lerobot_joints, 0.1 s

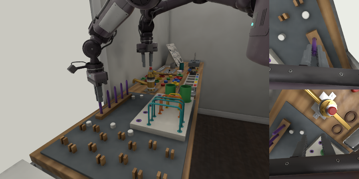R joints 119 36 -129 85 -71 24 -1, 555 -265 190, 0 0 -100, -70 -71 0, 32. L joints 95 -5 -130 36 -68 35 17, 643 78 99, 0 0 -100, 87 -49 0, 11. Torso joints 736. Base. Camera 249 496 327, 44 -83 -33, -89 -45 -5
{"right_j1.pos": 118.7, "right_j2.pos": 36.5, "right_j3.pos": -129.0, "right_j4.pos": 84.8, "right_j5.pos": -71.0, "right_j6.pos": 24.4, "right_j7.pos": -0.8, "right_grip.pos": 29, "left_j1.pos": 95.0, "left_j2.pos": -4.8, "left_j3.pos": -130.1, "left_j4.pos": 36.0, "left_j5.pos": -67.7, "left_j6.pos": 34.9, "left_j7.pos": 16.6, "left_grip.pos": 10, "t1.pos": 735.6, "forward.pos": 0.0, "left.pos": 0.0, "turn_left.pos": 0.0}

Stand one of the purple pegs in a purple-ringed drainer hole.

{"right_j1.pos": 118.8, "right_j2.pos": 36.5, "right_j3.pos": -129.0, "right_j4.pos": 84.9, "right_j5.pos": -71.0, "right_j6.pos": 24.3, "right_j7.pos": -0.7, "right_grip.pos": 29, "left_j1.pos": 97.2, "left_j2.pos": -4.1, "left_j3.pos": -129.2, "left_j4.pos": 37.6, "left_j5.pos": -69.3, "left_j6.pos": 35.2, "left_j7.pos": 16.3, "left_grip.pos": 0, "t1.pos": 735.6, "forward.pos": -0.1, "left.pos": -0.1, "turn_left.pos": 0.0}
